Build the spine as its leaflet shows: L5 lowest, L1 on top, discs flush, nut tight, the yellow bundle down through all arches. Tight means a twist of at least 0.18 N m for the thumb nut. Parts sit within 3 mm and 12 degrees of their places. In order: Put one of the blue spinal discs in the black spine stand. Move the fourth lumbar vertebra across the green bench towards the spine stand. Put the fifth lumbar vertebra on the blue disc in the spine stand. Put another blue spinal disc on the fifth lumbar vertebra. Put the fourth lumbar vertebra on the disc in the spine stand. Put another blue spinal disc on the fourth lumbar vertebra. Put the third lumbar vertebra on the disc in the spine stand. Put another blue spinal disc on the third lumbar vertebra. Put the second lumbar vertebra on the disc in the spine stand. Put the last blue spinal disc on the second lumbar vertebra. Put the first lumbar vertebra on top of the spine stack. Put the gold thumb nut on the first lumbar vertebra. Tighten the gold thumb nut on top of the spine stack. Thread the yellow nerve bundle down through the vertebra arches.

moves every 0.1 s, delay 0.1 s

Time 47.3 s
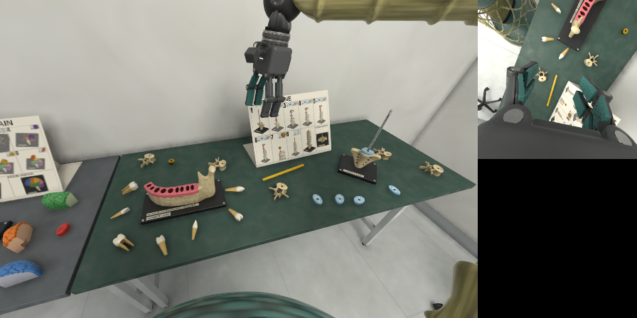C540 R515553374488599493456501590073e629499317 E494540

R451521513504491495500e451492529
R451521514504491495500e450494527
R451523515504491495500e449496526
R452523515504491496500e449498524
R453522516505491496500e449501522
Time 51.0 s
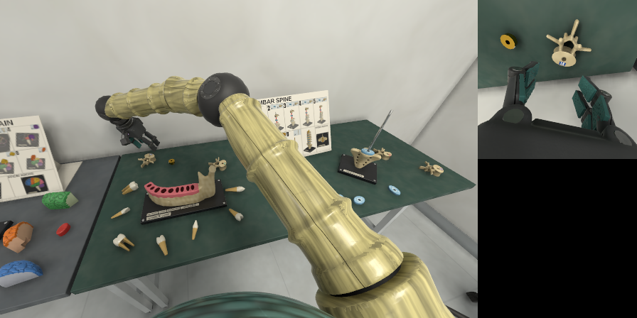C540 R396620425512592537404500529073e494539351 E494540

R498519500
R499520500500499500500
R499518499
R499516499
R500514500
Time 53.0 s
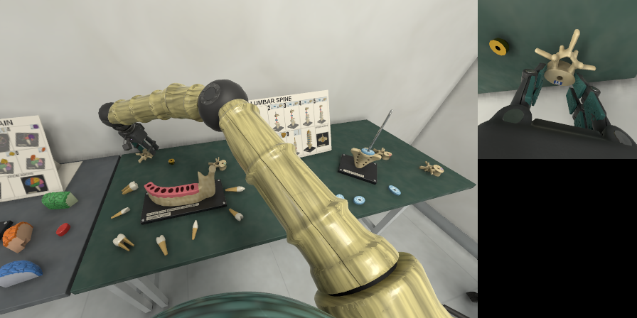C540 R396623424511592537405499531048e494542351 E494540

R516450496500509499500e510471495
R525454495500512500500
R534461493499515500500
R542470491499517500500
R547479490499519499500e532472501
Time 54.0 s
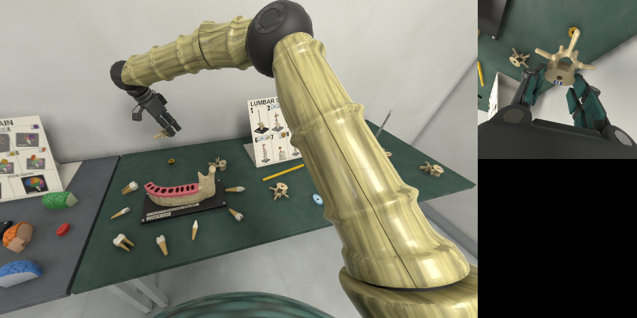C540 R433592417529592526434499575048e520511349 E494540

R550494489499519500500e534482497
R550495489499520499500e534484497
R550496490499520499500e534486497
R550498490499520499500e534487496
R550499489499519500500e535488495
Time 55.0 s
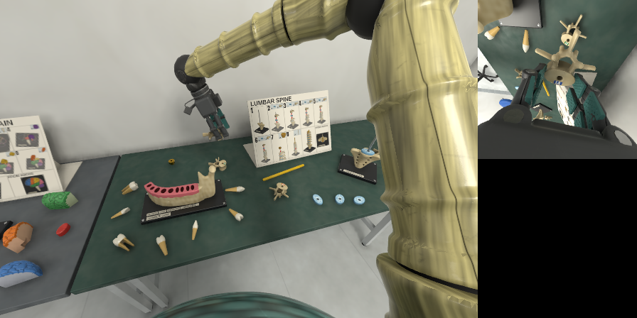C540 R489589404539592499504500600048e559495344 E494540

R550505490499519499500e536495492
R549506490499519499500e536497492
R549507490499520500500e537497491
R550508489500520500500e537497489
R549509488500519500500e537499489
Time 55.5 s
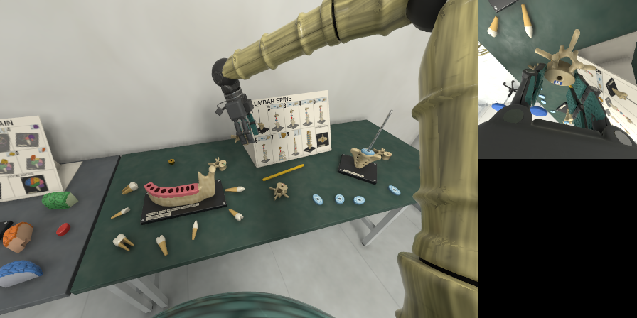C540 R515593398535592485539500592048e579492339 E494540

R549510489499519499500e536501488
R549510490499519499500e536502488
R548512490500519500500e536503487
R548512490500519500500e536503486
R548513489500519499500e536504485
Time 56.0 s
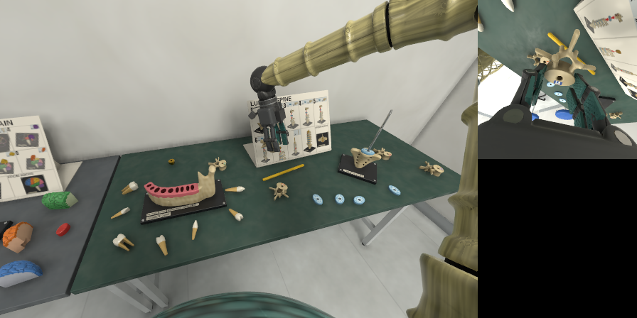C540 R542599392528592473569500572048e599492332 E494540

R548514489500519499500e535505485
R548514490500519500500e535507484
R548515490500519500500e535508483
R548517489500518499500e534510483
R547520490500518499500
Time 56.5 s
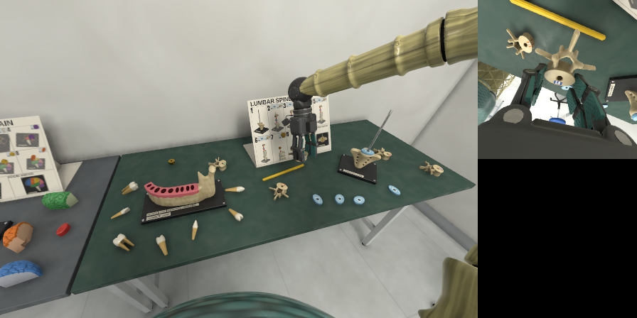C540 R568607387516592465590500543048e619496323 E494540

R541527491500517500500
R533535493500515500500
R520540496500510499500e513518505
R509539498500506499500e506518511
R503530499500504500500e501513511
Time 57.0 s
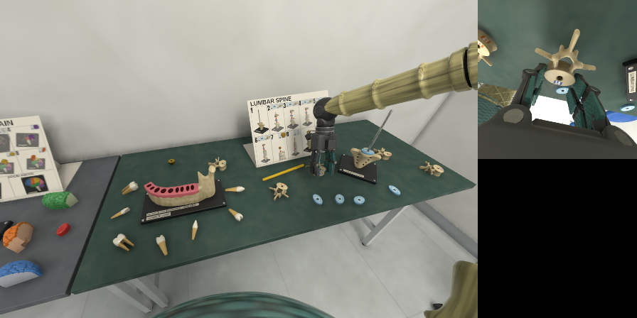C540 R586625383507592462598500518048e632504319 E494540

R500519499e499508508
R499511500e500505505
R499507500e500504503
R499503500e500502501
R499501500500500500524e500501500
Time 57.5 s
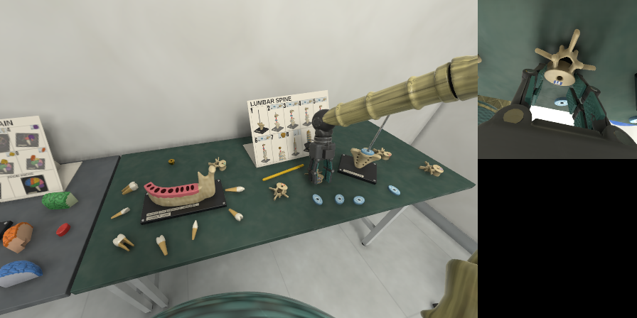C540 R586633383506592461599500515048e633508323 E494540

hold
hold
R500499500
hold
hold
hold
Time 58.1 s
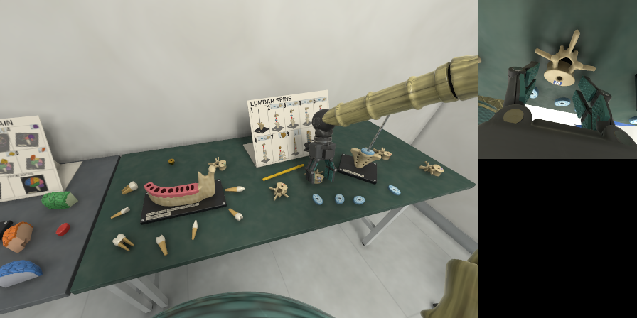C540 R586633383506592461599500515072e633508323 E494540

hold
hold
R499500499
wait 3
R499491500
R499482499
R497468499e502486486
R494458498501499500500e502482482
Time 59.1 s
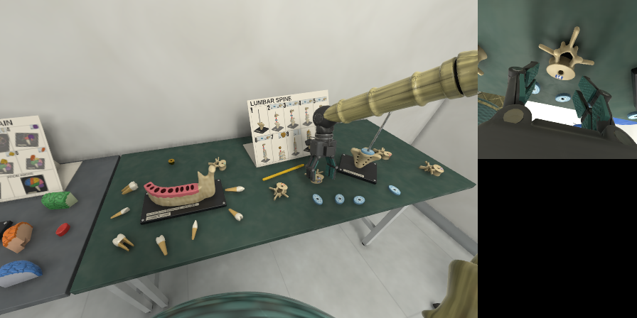C540 R586630383506592461599500515072e632506321 E494540

R487453496502498500500e499478480
R479454493503497500500e496477480
R472457491504497500500e494478482
R468460490505496501500
R466463489505496502500
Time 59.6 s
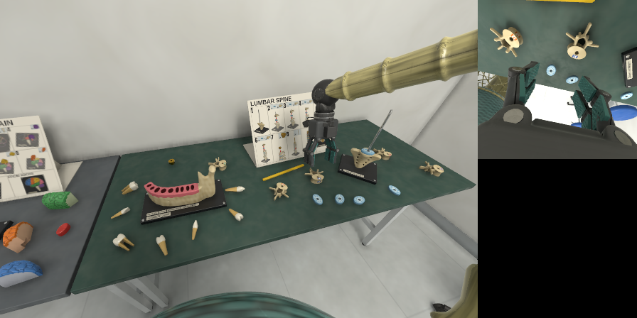C540 R576604379507594468598499520072e632495311 E494540

R464464489505496502500e491481485
R464464489506495501500e491482485
R465464488505495502500
R465463488505496502500
R465464489505496502500
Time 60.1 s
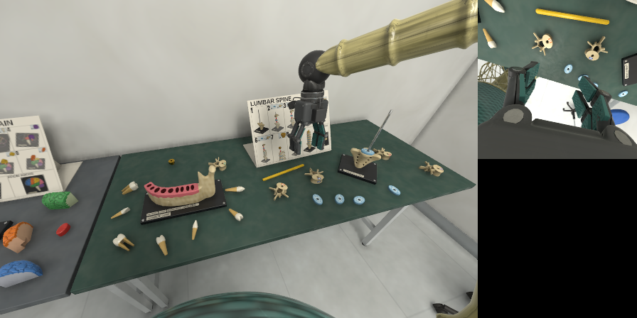C540 R559587374507597478596499528072e626484302 E494540

R464464489505496502500e490485487
R464464489506495503500
R465464489506495503500
R465463488505496503500
R464463489505496503500e495495495
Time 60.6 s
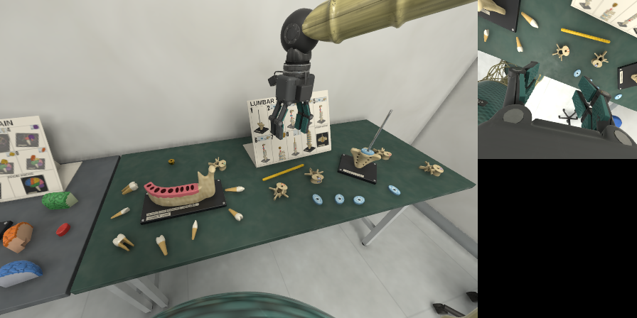C540 R540567368505599489593499536072e619475294 E494540

R465465489505496503500e508509508
R470469491504496503500e509512512
R475474492504497502500e505509511
R480481494503498502500e503507510
R488489496501498501500e503506508
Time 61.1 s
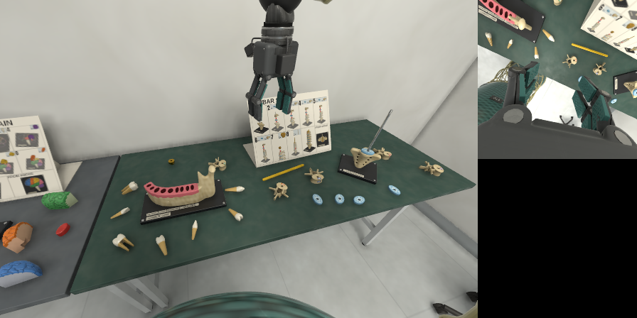C540 R521548362501600500590499543072e619476295 E494540

R496495499500499501500e503505505
hold
hold
R499500500
hold
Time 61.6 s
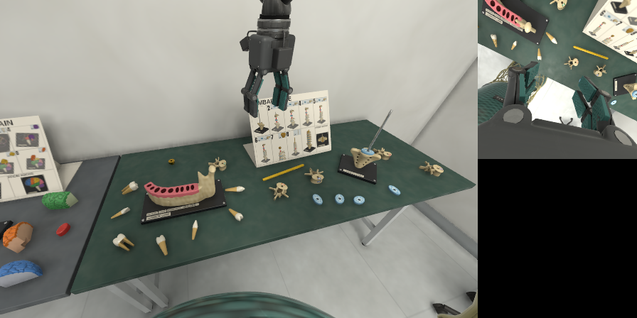C540 R519546361500600500590500544072e620478298 E494540

hold
hold
R500500500
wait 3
R499500500
B500500497
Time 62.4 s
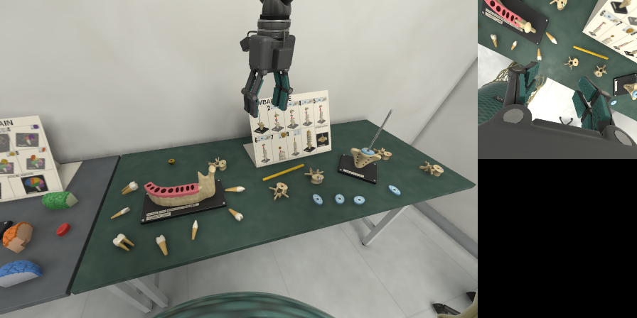C540 R519546362500600500590500544072e620478298 E494540

B500500491
B500500485
B500500478
B500500472
R501500499 B500500467
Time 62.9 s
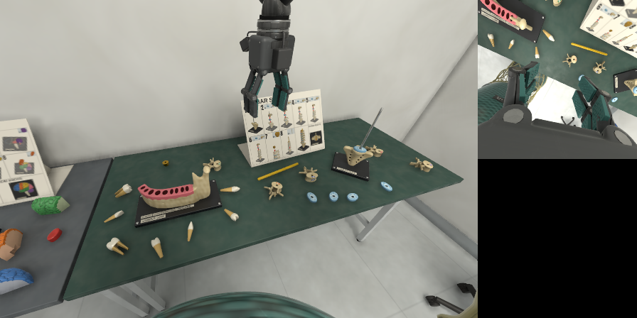C540 R519546362500600500590500544072e620478298 E494540

B500500461
B500500455
R500499500 B500500449
B500500445
B500500440
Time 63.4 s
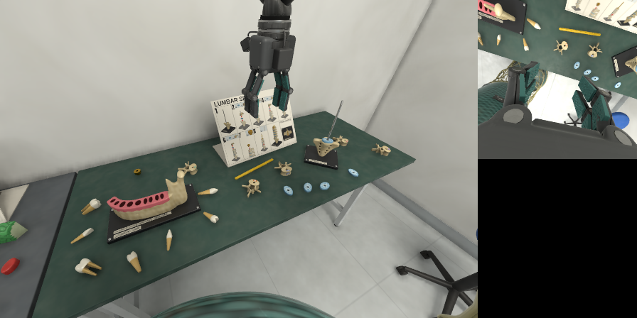C540 R520546362500600500590500544072e621478298 E494540

B500500435
R500500499 B500500432
B500500428
R500500500 B500500425
B500500422
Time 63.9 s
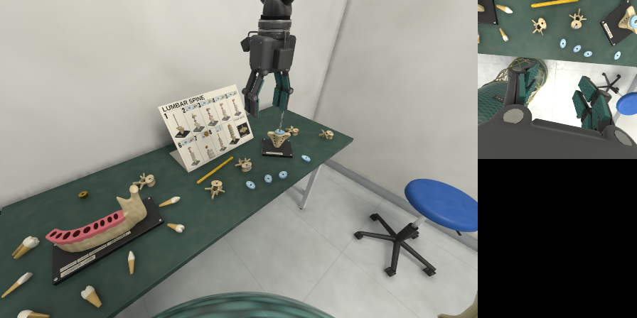C540 R520546361500600500590500544072e621478298 E494540

B500500420
B500500417
B500500416
R500499499 B500500415
B500500415
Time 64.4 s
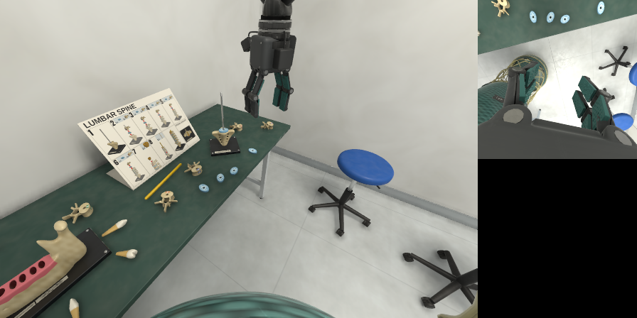C540 R520546362500600500590500544072e623478294 E494540

B500500414
B500500415
B500500416
B500500417
B500500419
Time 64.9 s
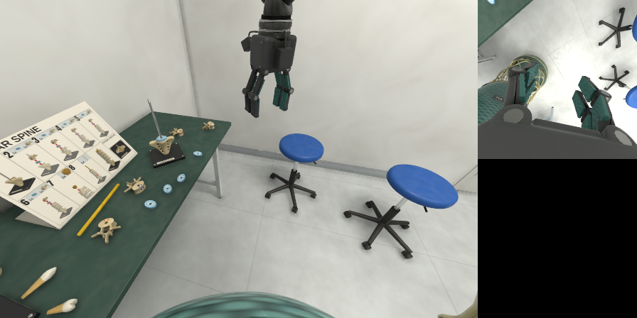C540 R520546362500600500590500544072e621478297 E494540

B500500421
B500500424
B500500427
B500500431
R499500500 B500500435
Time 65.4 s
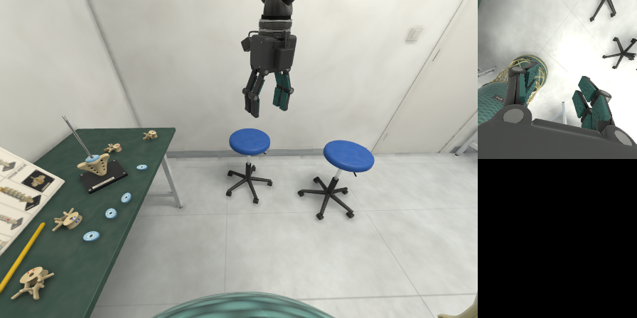C540 R520546362500600500590500544072e621478297 E494540

B500500439
R498500500 B500500443
B500500449
B500500454
B500500459
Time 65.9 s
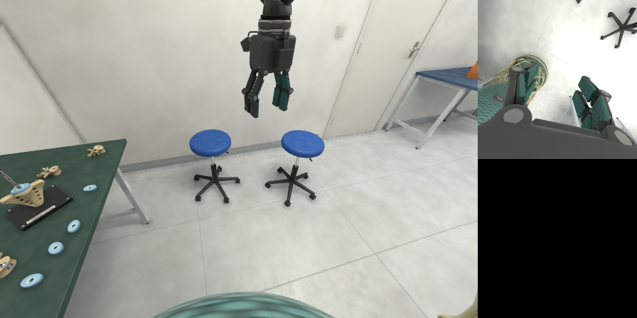C540 R520546362500600500590500544072e622478296 E494540

B500500465
B500500471
B500500477
R498500500 B500500484
B500500490
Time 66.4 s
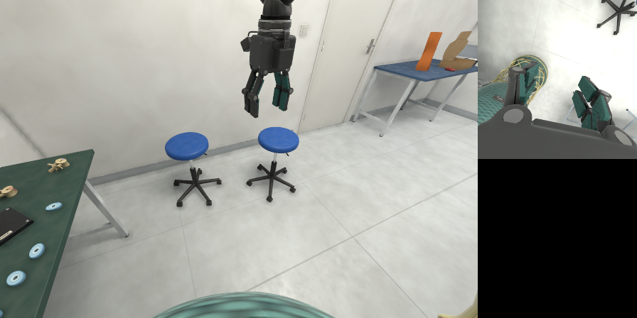C540 R520546362500600500590500544072e621478297 E494540

B501500496
B509500499
B523500501
B537500501
R499502504 B548500501
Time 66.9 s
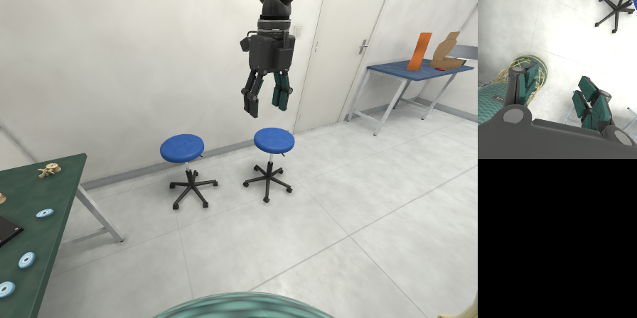C540 R519546362500600501590500544072e620478299 E494540

B553500501
B552500501
B546500501
B535500501
B520500501
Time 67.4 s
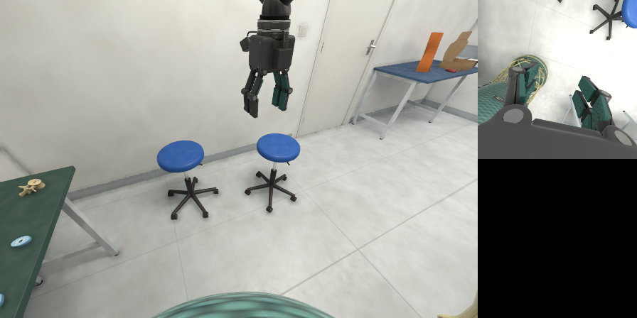C540 R519546362500600500590500544072e620478297 E494540

B507500503
B501500508
B500500516
B499500525
R498501501 B499500533
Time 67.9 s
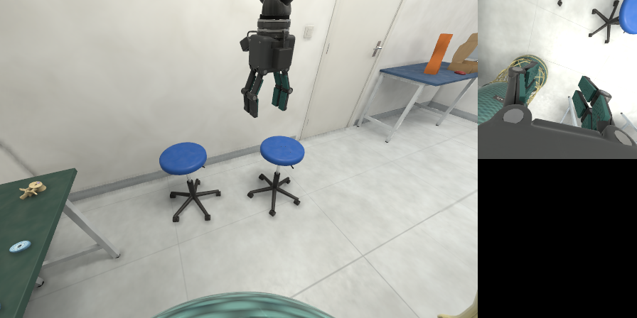C540 R519546362500600500590500544072e620478298 E494540

R498499499 B499500540
B499500547
B500500554
R499500500 B500500560
B500500565
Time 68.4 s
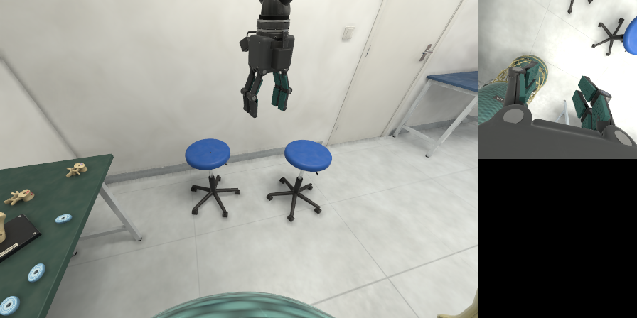C540 R519546362500600500590500544072e620478298 E494540

B500500570
R499500500 B500500575
B500500578
B500500580
B500500582
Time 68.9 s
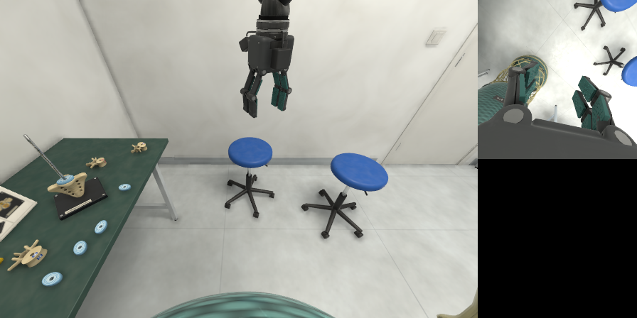C540 R519546362500600500590500544072e617477301 E494540

B500500583
B500500584
B500500583
B500500581
B500500578
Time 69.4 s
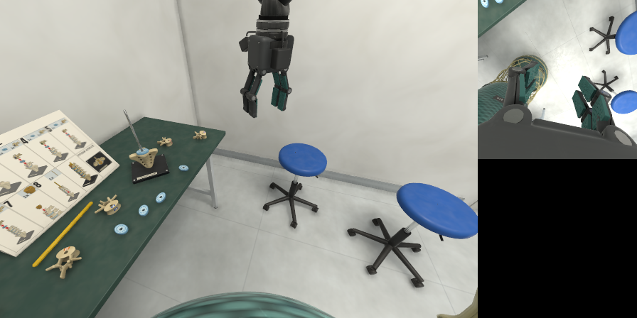C540 R519546362500600500590500544072e620477298 E494540

B500500575
B500500571
B500500566
B500500561
B500500555
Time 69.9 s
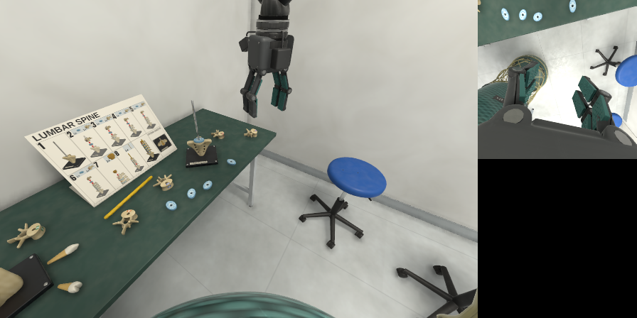C540 R519546362500600500590500544072e620477298 E494540

B500500548
B500500541
B500500534
B500500526
R501500499 B500500517
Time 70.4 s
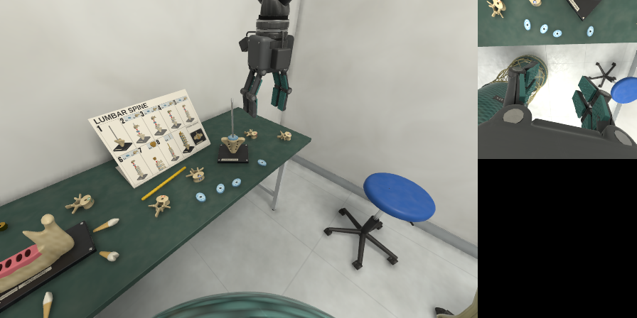C540 R519546362500600500590500544072e620477298 E494540

R502499499 B500500509
hold
R500500500
hold
hold
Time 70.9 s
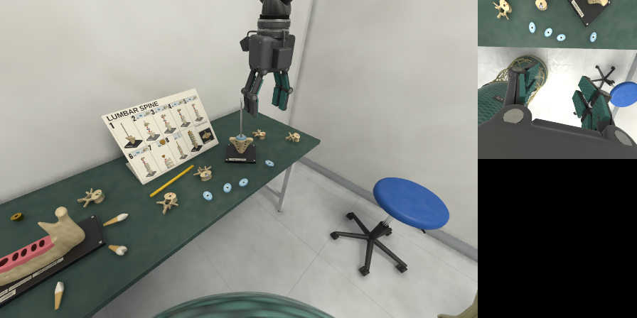C540 R519546362500600500590500544072e620478298 E494540

hold
R504503504501497501500
R508506510503494502500
R516512519505490503500
R522518526507486504500
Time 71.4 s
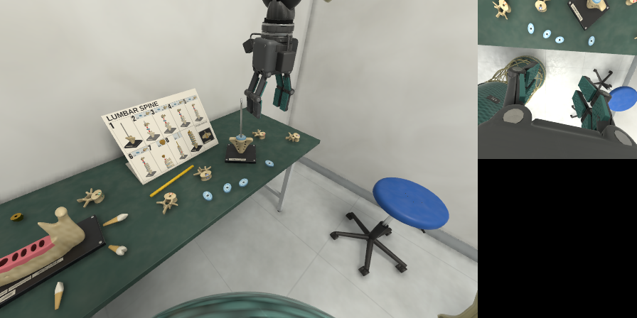C540 R521548364499600502588500548072e623479298 E494540

R526522531507484505500e533532509
R527525535507484506500e534536511
R527526538507484506500e532538510
R526527538507484506500e529538510
R526528539506485506500e526537510
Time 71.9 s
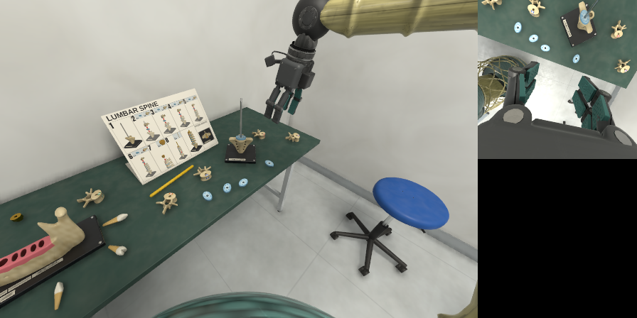C540 R536561383486598513568501573072e639496303 E494540

R525528539506486506503e523536510
R524528540505487506500e520536510
R524528540504488506500
R523528540504488506500
R522528539504488506500
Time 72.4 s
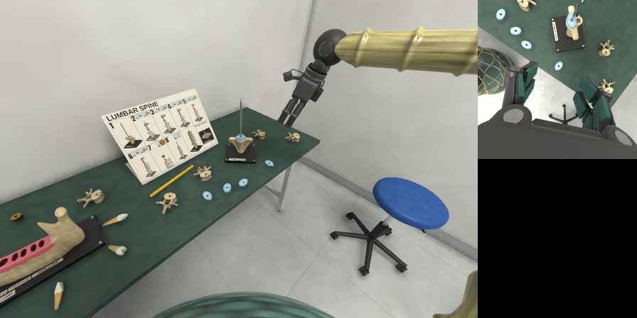C540 R549576404471594515547501588075e650516309 E494540

R522529539503489507500
R522529540503489506500e504531517
R521529540503489506500
R520529540502490506500
R520529540502490506500
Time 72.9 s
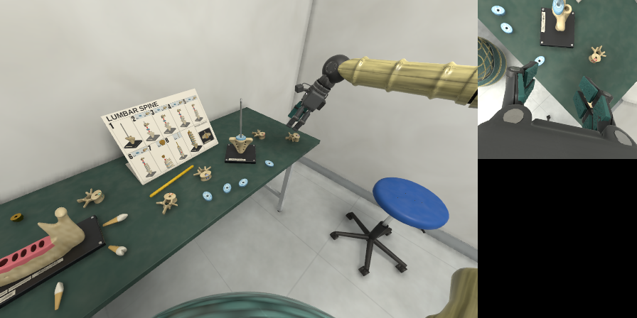C540 R561592426457590511527501596075e652532318 E494540

R520529540502490506500
R520529540502491505500e488528525
R519529541501491505500
R518529541501491505500
R518529540501492505500
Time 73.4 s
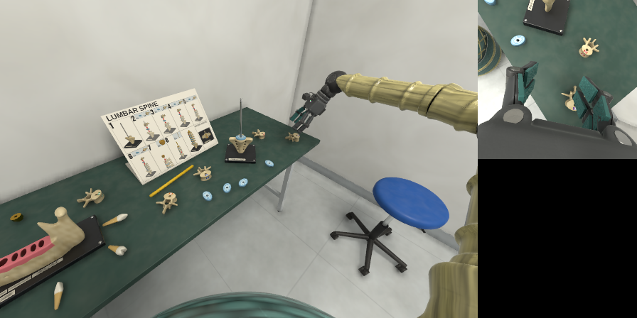C540 R572606446448585505510501599075e646546331 E494540

R517526536501493505500
R514523531501494504500
R509516522501496502500
R504509514501497501500
R499502507
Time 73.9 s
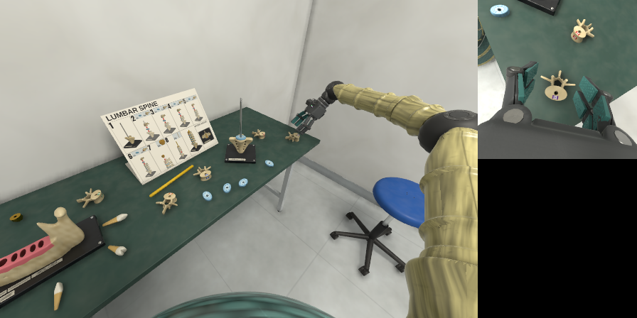C540 R581620464441580497496500600075e632558346 E494540

R498501502500500500500
hold
hold
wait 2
R500498499
hold
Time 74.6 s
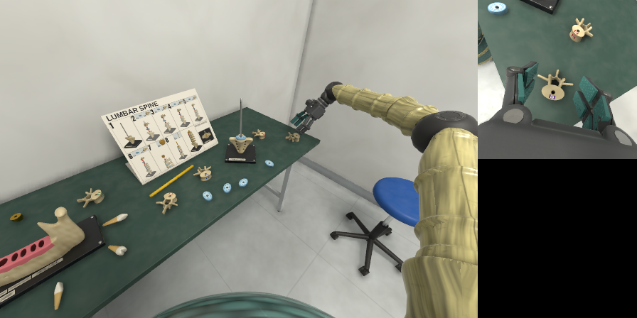C540 R581620465440580497496500600075e630560348 E494540

R499498499
hold
hold
hold
R499506500
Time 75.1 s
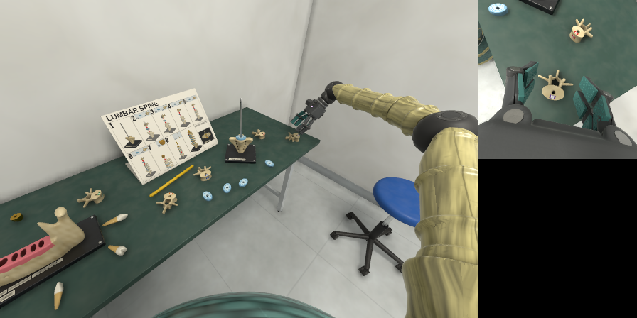C540 R581620465440580497496500600075e630560348 E494540

R499512500
R500518501
R500519501
R499518500500499500500e499513502
R499515500
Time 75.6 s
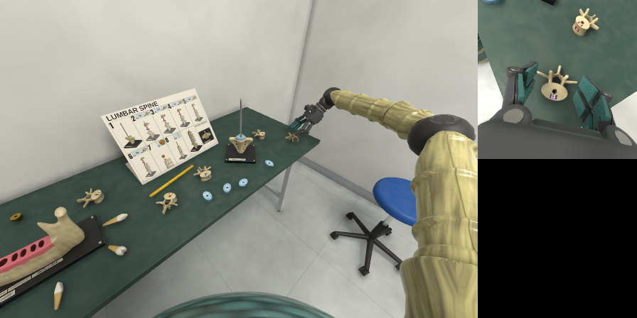C540 R581628465440580497495500600075e630563349 E494540

R500513500
R499509500500501500460
R499505499500501500460
R499503499500500500460
R500501500501500500460
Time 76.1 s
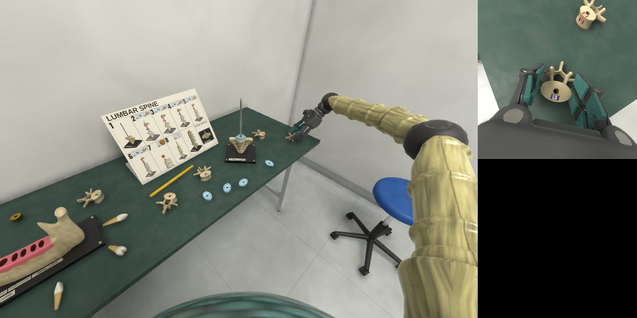C540 R581633466440580497495500600051e629567349 E494540

R500501500500500500490
R500501500500500500490
R499501500500500499490
hold
hold
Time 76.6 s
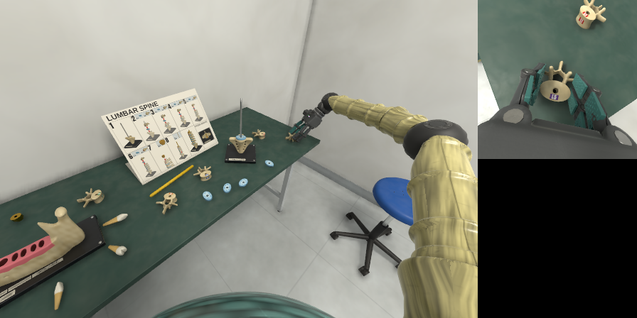C540 R581633466440580497495500600051e629567350 E494540

R500494500
R499484499
R496468498500502500500
R492456497500505500500
R486454494500510500500
